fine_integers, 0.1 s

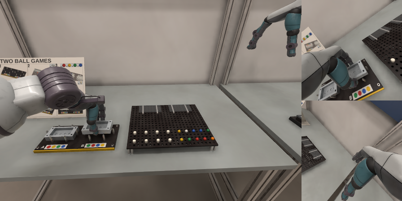R 603 -676 1138, 0 0 -100, 100 0 0, 119, tips 21 -14 152, 30 130 154, 6 130 155. L 752 -12 866, 1 -1 -100, -93 36 -1, 52, tips 21 -21 153, 30 -94 154, 5 -94 155. Base. Head -23 31. Camera 262 -35 1245, 79 -34 -52, -39 -92 0
60256,-67585,113786,22219,22209,-2,11900,2132,-1356,15192,2994,12956,15361,575,13024,15452,75228,-1222,86597,-17828,25853,-148,5192,2094,-2145,15308,2954,-9351,15447,532,-9402,15465,0,0,0,-4048,5438

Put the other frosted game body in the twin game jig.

60245,-67591,113788,22218,22208,-1,11900,2124,-1353,15192,2996,12954,15362,572,13022,15453,75228,-1222,85897,-17832,25852,-154,3749,2249,-4946,14710,2913,-7416,15041,571,-8350,15223,0,-1,0,-4047,5438
